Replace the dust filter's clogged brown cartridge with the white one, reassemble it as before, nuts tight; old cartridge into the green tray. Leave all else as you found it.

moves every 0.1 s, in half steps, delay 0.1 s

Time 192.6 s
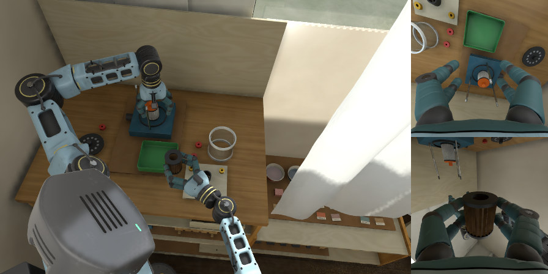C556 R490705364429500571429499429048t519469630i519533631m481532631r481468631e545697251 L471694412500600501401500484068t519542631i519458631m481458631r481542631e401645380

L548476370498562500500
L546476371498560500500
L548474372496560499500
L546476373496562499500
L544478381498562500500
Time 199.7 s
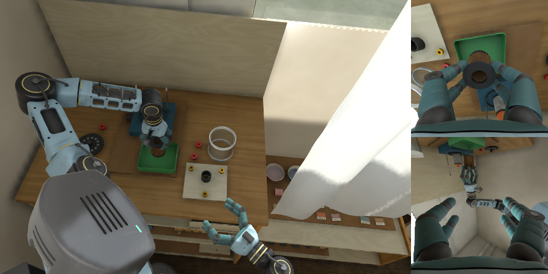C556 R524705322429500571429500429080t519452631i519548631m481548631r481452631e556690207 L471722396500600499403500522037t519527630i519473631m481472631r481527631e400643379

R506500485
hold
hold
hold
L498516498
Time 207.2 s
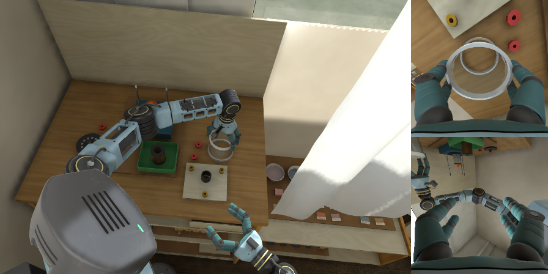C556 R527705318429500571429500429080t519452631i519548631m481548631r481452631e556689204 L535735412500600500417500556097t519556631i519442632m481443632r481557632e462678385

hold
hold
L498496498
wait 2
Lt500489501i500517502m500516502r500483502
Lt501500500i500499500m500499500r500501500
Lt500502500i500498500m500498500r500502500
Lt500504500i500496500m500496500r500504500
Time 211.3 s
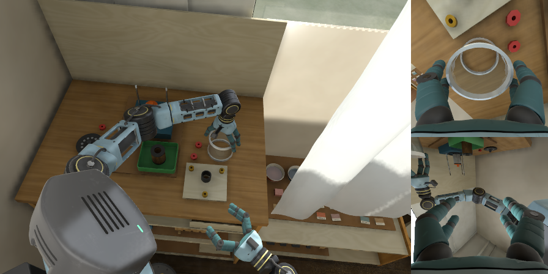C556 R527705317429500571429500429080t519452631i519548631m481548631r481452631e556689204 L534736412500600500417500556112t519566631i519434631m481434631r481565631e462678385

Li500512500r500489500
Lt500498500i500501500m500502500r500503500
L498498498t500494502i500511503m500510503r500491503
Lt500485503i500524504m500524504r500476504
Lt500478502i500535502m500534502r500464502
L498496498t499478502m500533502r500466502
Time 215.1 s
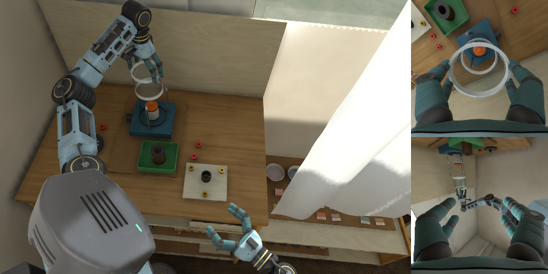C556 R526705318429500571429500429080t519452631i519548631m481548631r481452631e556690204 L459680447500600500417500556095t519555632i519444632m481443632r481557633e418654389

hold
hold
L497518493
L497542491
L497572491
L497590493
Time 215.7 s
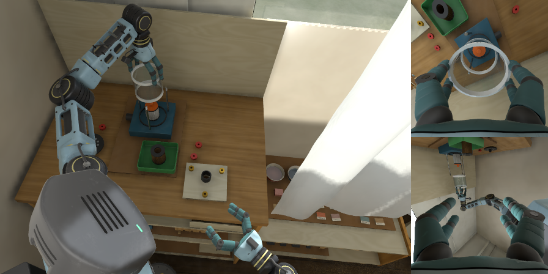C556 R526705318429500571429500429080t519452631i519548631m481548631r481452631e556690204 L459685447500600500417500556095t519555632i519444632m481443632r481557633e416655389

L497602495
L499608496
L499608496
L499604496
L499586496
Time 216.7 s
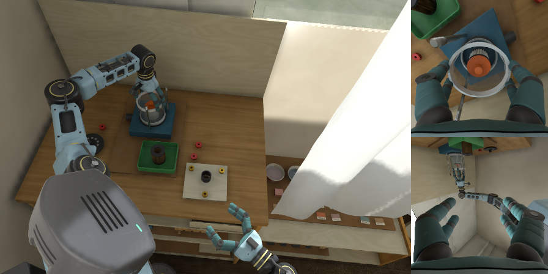C556 R526705318429500571429500429080t519452631i519548631m481548631r481452631e556690204 L459721447500600500417500556095t519555632i519444632m481443632r481557633e412656387

Li501531502m501533502r501470502
Li501531502m501533502r501470502
Li501531502m501533502r501470502
Li501531501m501533501r501470501
Lt499490501i501516502m501517502r501485502
L498502498t500500501i500500499m500501500r500500501
Lt500502500i500498500m500498500r500502500
Lt500504500i500496500m500496500r500504500
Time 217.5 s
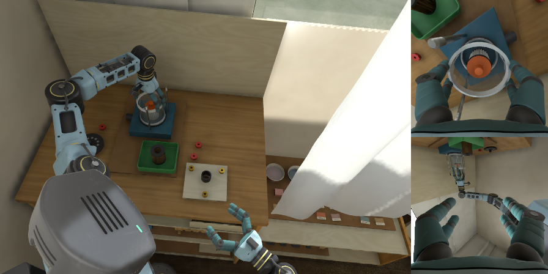C556 R526705318429500571429500429080t519452631i519548631m481548631r481452631e556690204 L459721447500600500417500556097t519556631i519443632m481442632r481558632e412656387

Lt500509500i500494501m500495501r500504500
Lt499509500i500493500m500495500r500505500
Lt499505499i500496499r500504499
Lt499501500i500498499m500498499
hold
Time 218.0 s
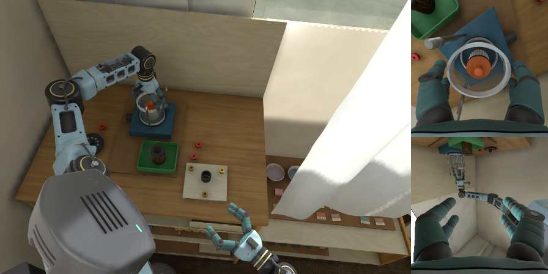C556 R526705318429500571429500429080t519452631i519548631m481548631r481452631e556690204 L459722447500600500417500556112t519566631i519435631m481435632r481565632e412656387

hold
L499488496
L499472496r500501500
L499446496
L501420496
L491408493
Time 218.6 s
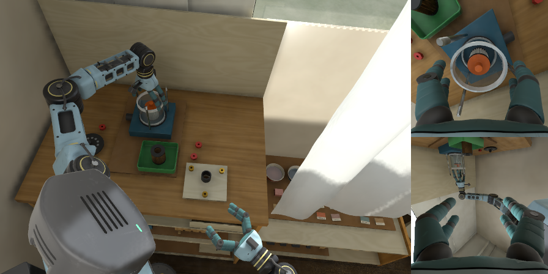C556 R526705318429500571429500429080t519452631i519548631m481548631r481452631e556690204 L459716447500600500417500556112t518566631i519434631m481434631r481566631e411656387

L478412486
L451432474
L425458460e435458460
L399482446e418450441
L384498438e412448426
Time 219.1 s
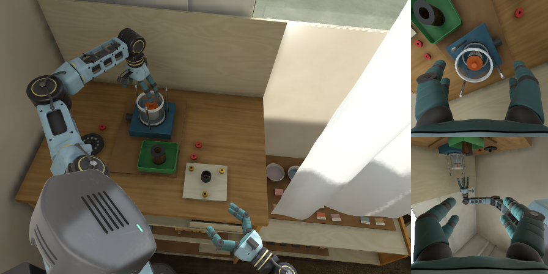C556 R527705318429500571429500429080t519452631i519548631m481548631r481452631e556690204 L451702443500600501417499556112t518566631i519434631m481434631r481566631e405650383

L378514435e419452421
L380530435e428460418
L386552438
L395572443
L405588449
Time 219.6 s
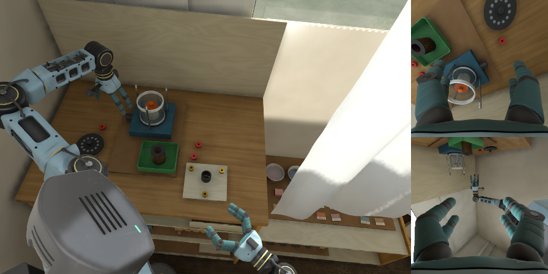C556 R526705317429500571429500429080t519452631i519548631m481548631r481452631e556690204 L428706431500600501417500556112t518566631i519434631m481434631r481566631e388640367

L412596452
L416600455
L418602455
L420600457
L425594458
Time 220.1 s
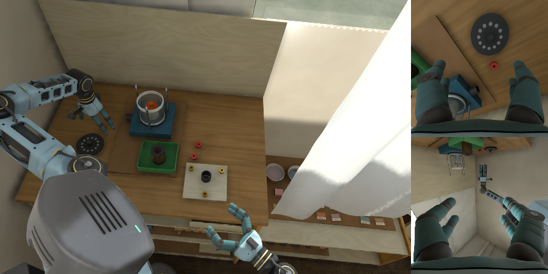C556 R526705318429500571429500429080t519452631i519548631m481548631r481452631e556690204 L408729421500600500417500556112t518566631i519434631m481434631r481566631e382639358

L435580464
L450564472
L465542480
hold
L493506493
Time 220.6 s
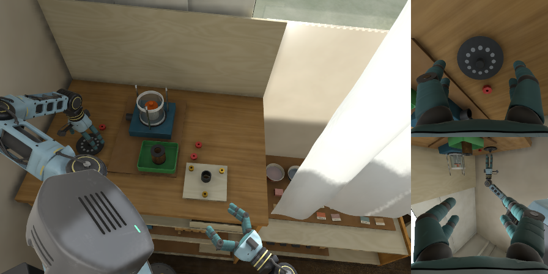C556 R526705318429500571429500429080t519452631i519548631m481548631r481452631e556690204 L396744415500600500417500556112t518566631i519434631m481434631r481566631e380642356

hold
hold
hold
L500514498
L500532498
L500550498
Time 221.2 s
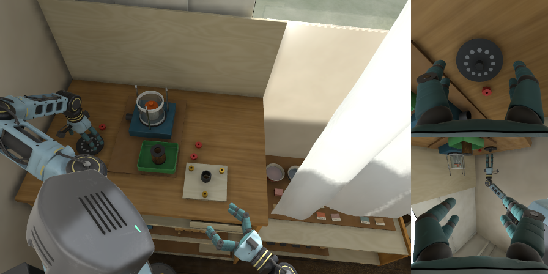C556 R526705318429500571429500429080t519452631i519548631m481548631r481452631e556690204 L396745415500600500417500556112t518566631i519434631m481434631r481566631e380642356

L498556500
L500550498
L500538498
hold
L498508498
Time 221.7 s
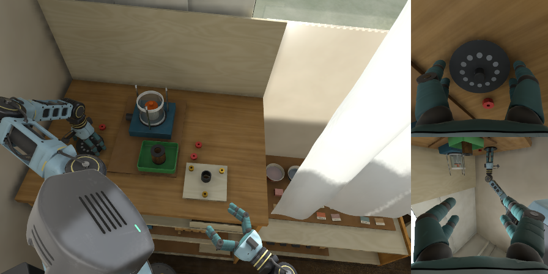C556 R526705318429500571429500429080t519452631i519548631m481548631r481452631e556690204 L396755415500600500417500556112t518566631i519434631m481434631r481566631e382647362

hold
hold
hold
Lt500494500i500506500m500506500r500494500
Lt500488500i500512500m500512500r500488500
Li500511500m500511500
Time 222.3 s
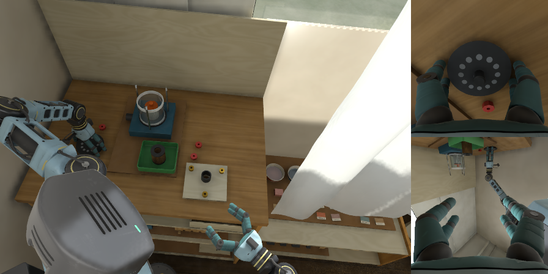C556 R526705318429500571429500429080t519452631i519548631m481548631r481452631e556690204 L396757415500600500417500556112t518565632i519435631m481435631r481565632e383647362

Lt500497500i500504501m500504501r500498501
Lt500492504i500517505m500517505r500486505
L501498496t500483505i500530505m500530505r500472505
Lt500479504i500533504m500533504r500467504e497504495
L501498496
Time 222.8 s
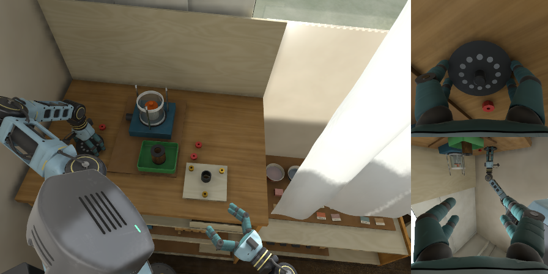C556 R526705318429500571429500429080t519452631i519548631m481548631r481452631e556690204 L396757415500600500417500556102t519560632i519442632m481441632r481560632e383647362

L500494498i500531502
L500488498
L500482498i500532502
L499484496
hold
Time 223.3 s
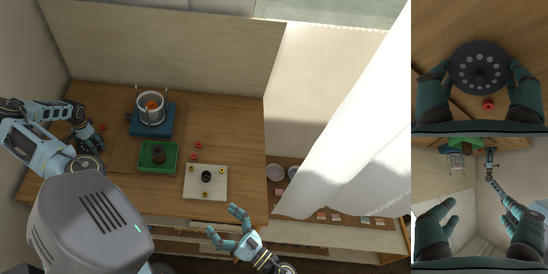C556 R526705318429500571429500429080t519452631i519548631m481548631r481452631e556690204 L396755415500600500417500556101t519559632i519442633m481441633r481559633e382647361

L498494498
hold
hold
hold
L508482501
L519462507
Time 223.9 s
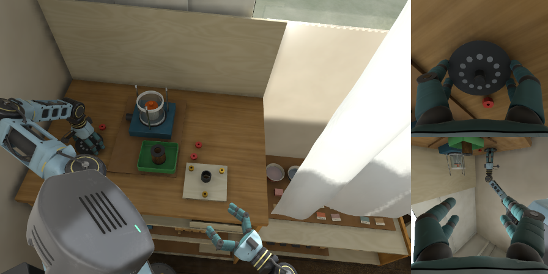C556 R526705318429500571429500429080t519452631i519548631m481548631r481452631e556690204 L396754415500600500417500556101t519559632i519442633m481441633r481559633e382647360

L534434513
L546414519
L553396524
L559386527
L562382530
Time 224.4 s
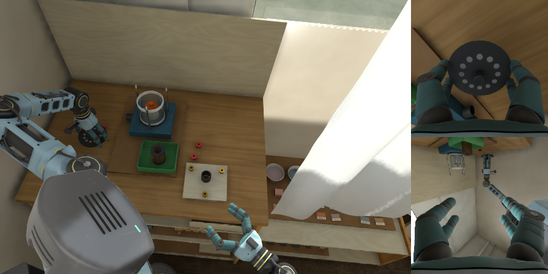C556 R526705318429500571429500429080t519452631i519548631m481548631r481452631e556690204 L403741418500600500417499556101t519559632i519442633m481441633r481559633e382642359

L564384530
L566384530
L570388533e515498522
L577394536e521510536
L585404539e531514549
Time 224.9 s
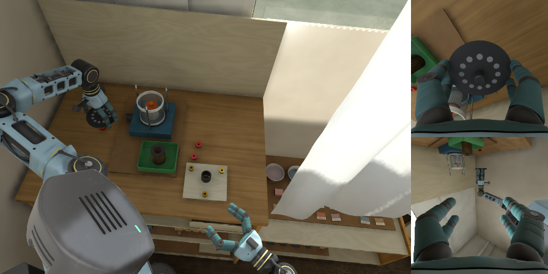C556 R526705318429500571429500429080t519452631i519548631m481548631r481452631e556690204 L415719424499600500417499556101t519559632i519442633m481441633r481559633e383638360

L598424545
L608446551
L617468556
L619484557
L615494554t499480503i501531502m501531502r501468503
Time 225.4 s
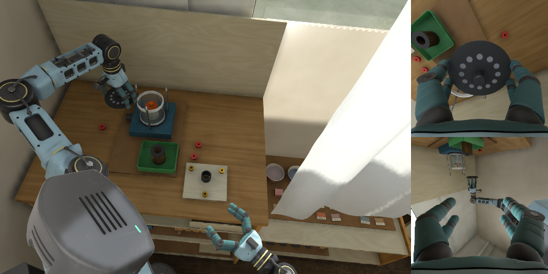C556 R526705318429500571429500429080t519452631i519548631m481548631r481452631e556690204 L437702436499600500417500556101t519559632i519442633m481441633r481559633e393643373

L608498549i501531502m501531502r501468503
L587498538i501531502m501531502r501468503
L565498526i501531502m501531502r501468503
L536498514i501531502m501531502r501468503
L516498504i501531502m501531502r501468503
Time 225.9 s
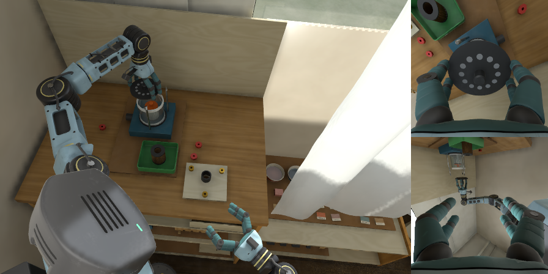C556 R527705318429500571429500429080t519452631i519548631m481548631r481452631e556690204 L457701445500600499417500556101t519559632i519442632m481441632r481559633e410653386

Li501531502m501531502r501468503
Li501531502m501531502r501468503
Lt498480503i502531502m502531502r502468503
Li502531502m502531502r502468503
L500508498i502531502m502531502r502468503
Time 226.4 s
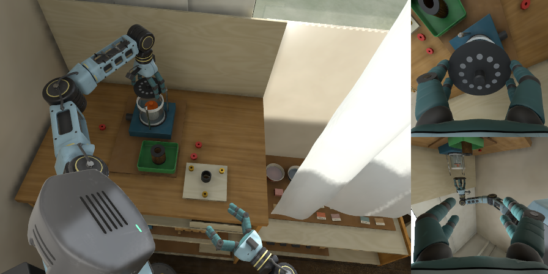C556 R526705318429500571429500429080t519452631i519548631m481548631r481452631e556690204 L460701447500600500417500556101t519559632i519442632m481441632r481559633e412655387

L498526498i502531502m502531502r502468503
L498548498i502531502m502531502r502468503
L499568496i502531502m502531502r502468503
L499570496i502531502m502531502r502468503
L499562496i502531502m502531502r502468503
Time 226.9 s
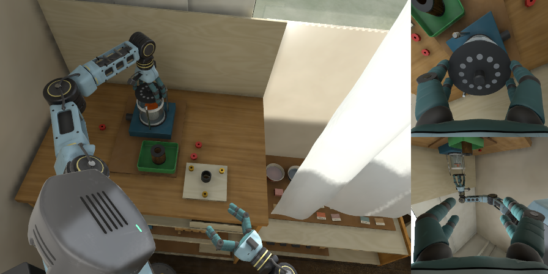C556 R526705318429500571429500429080t519452631i519548631m481548631r481452631e556690204 L460710447500600500417500556101t518559632i519442632m481441632r481559633e412655387

L498546498i502531502m502531502r502468503
L499532496i502531502m502531502r502468503
L499522496i502531502m502531502r502468503
Li502531502m502531502r502468503
Li502531502m502531502r502468503
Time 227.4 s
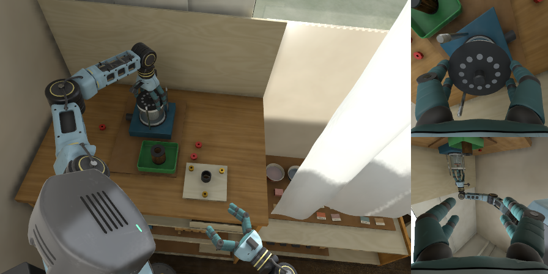C556 R526705318429500571429500429080t519452631i519548631m481548631r481452631e556690204 L460719447500600500417500556101t518559632i519442632m481441632r481559633e412656387

Lt499479503i502531502m502531502r502468503
Li502531502m502531502r502468503
Li502531502m502531502r502468503
Lt499485503i501523503m501524503r501476503
L500500498t500495501i500508502m500508502r500492502
Lt500501500i500499500m500499500r500501500
Lt500503500i500497500m500497500r500502500
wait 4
L499496496
L499486496
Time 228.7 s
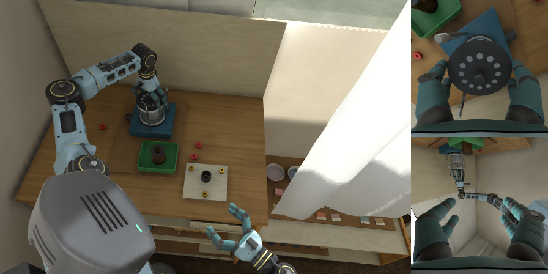C556 R526705318429500571429500429080t519452631i519548631m481548631r481452631e556690204 L460719447500600500417500556109t519563632i519438632m481438632r481562632e412656387

L498472498
L498452498
L498438498t500501500i500498500m500498500r500502500
L501436496t500502499i500497499m500497499r500503499
L501446496t500503499i500497499r500503499
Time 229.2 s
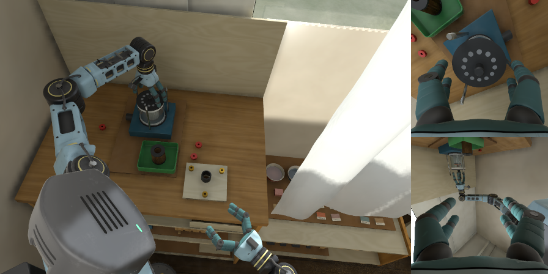C556 R526705318429500571429500429080t519452631i519548631m481548631r481452631e556690204 L460711447500600500417500556110t519563632i519437632m481437632r481563632e412655387

L501466496m500498499
L498484498
hold
Lr500501500
Li500499500
hold
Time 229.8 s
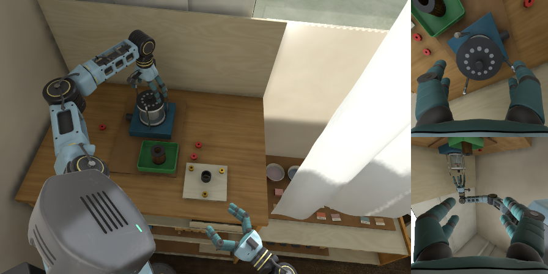C556 R526705318429500571429500429080t519452631i519548631m481548631r481452631e556690204 L460706447500600500417500556112t519566631i519435631m481434631r481566632e412655387

L503490490500504500500t500488500i500511500m500512500r500488500
L511476481500510500500
L528470462500514500500t500489499i500510499m500511499r500490499
L550474437500516500500t500490499i500509499m500510499r500491499
L570486414500518500500t500489500i500510500m500511500r500490500
L584496398500518500500t500488500i500511500m500512500r500489500
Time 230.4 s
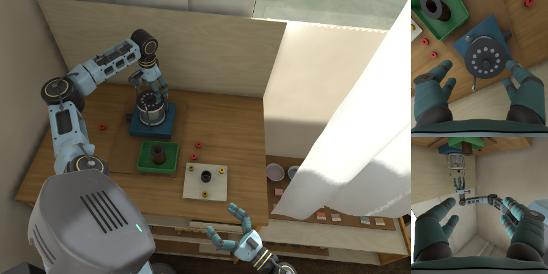C556 R526705318429500571429500429080t519452631i519548631m481548631r481452631e556690204 L464702442500600500421500561088t519551631i519447631m481448631r481553631e411654387

L590508390500518500500t500488500i500511500m500512500r500489500
L590520388498518498500t500488500i500511500m500512500r500489500
L588536390498518498500t500495500i500511500m500511500r500489500
L585552394498518498500t500495500i500510500m500505500r500490500
L583566397498518500500t500496500i500505500m500505500r500495500
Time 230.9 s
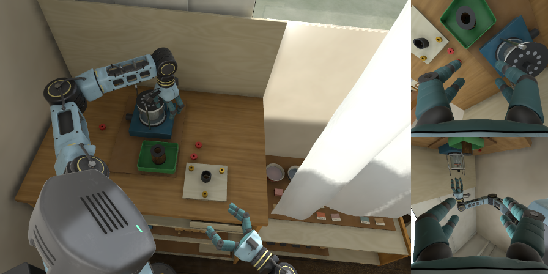C556 R527705318429500571429500429080t519452631i519548631m481548631r481452631e556690204 L482705421500600501430499571055t519534631i519463631m481465631r481537632e413656387

L580574403498518500500t500499500i500501500m500501500r500499500e550534516
L577580405498518500500t500494499i500509498m500511498r500491498e555540512
L575580406498518498500t500499500i500501500m500501500r500498500e559540511
L573582406498518498500t500492499i500511498m500511498r500488498e564548508
L573582406500518498500t500502500i500499500m500497500r500502500e570556503
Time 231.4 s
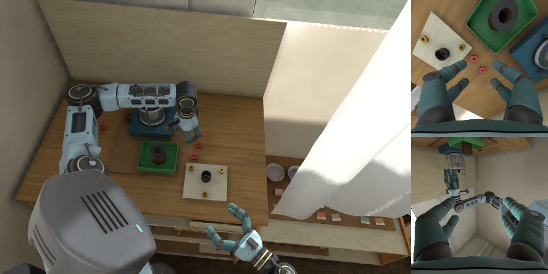C556 R527705318429500571429500429080t519452631i519548631m481548631r481452631e556689204 L499720400499600500440499580041t519528631i519471631m481473630r481528631e424663390

L573580408500518498500e575558497
L570576412500518500500m500495501
L560564424500518498500m500497501
L546552440500518498500
L530532460500514498500
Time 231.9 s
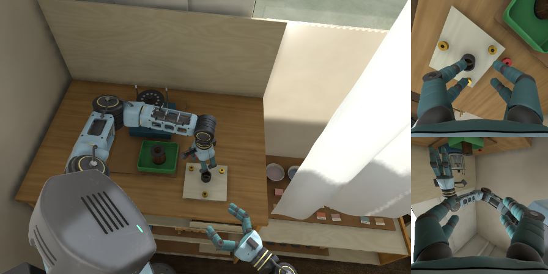C556 R527705318429500571429500429080t519452631i519548631m481548631r481452631e556689204 L515737382499600500451500587043t519530631i519471631m481471631r481529631e439675390

hold
L503504492
hold
hold
hold
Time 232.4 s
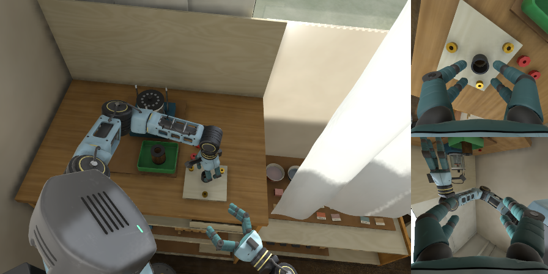C556 R527705317429500571429500429080t519452631i519548631m481548631r481452631e556689204 L519742377500600500456500590043t519530631i519471631m481470631r481530631e443678389

L498512500t500496501i500504501m500505500r500495501
L498528500
L498542498t500495500i500505500m500505500r500495500
L498546498t500494500i500505500m500505500r500494500
L498540500t500494500i500506500m500505500r500494500
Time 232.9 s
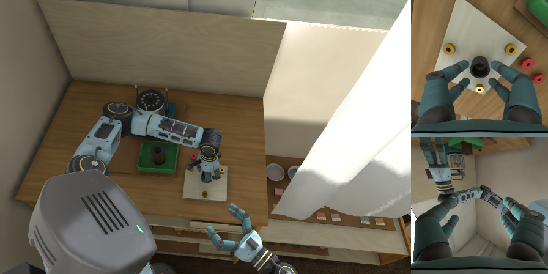C556 R527705317429500571429500429080t519452631i519548631m481548631r481452631e556689204 L519745377500600500456500590036t519526631i519474631m481474631r481525631e443679388

L498532498t500495500i500505500m500505500r500494500
L498520498t500494500i500505500m500505500r500494500
Lt500494500i500505500m500505500r500494500
Lt500497500i500505500m500505500r500499500
Li500502499m500502499r500497499
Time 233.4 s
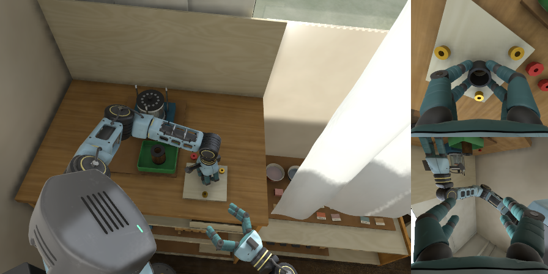C556 R526705318429500571429500429080t519452631i519548631m481548631r481452631e556689204 L518752377500600500456500590020t519518632i519482632m481481632r481519632e444682387

Lt500487494i500518492m500519492r500480491
Lt500476488i500533481m500534481r500464480
L500496500t500470482i500542471m500542471r500457469
L500492500t499473484r500458470
L498488498
L498484498t498475486
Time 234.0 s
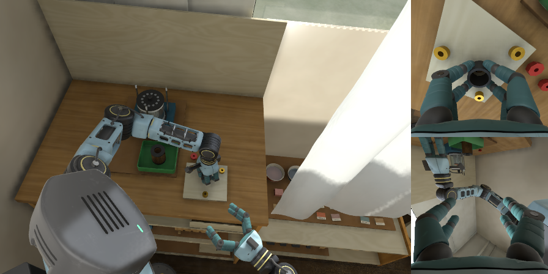C556 R527705318429500571429500429080t519452631i519548631m481548631r481452631e556689204 L519752377500600500456500590012t520513629i519485630m481484630r481515630e444682387

L498482498i500540472r500460471
L500480498
hold
L498488498
hold
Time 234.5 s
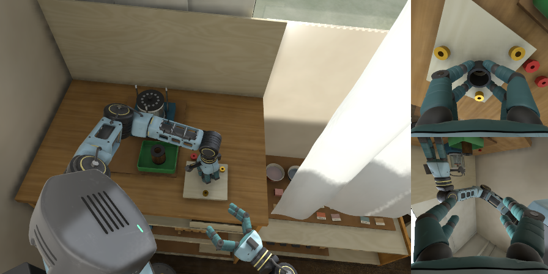C556 R527705318429500571429500429080t519452631i519548631m481548631r481452631e556689204 L519749377500600500456500590012t520513629i519485630m481484630r481515630e444681388

hold
hold
L498488498
L498478498
L498462498
L498452498
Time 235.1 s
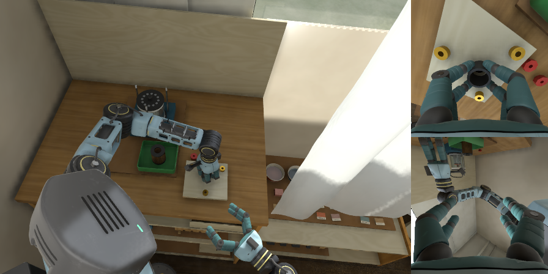C556 R527705318429500571429500429080t519452631i519548631m481548631r481452631e556689204 L519748377500600500456500590012t520513629i519485630m481484630r481515630e443680388

L496444501
L493440505
L486440512
L481440521t498476487i501540471m501540471r501459470
L473440528
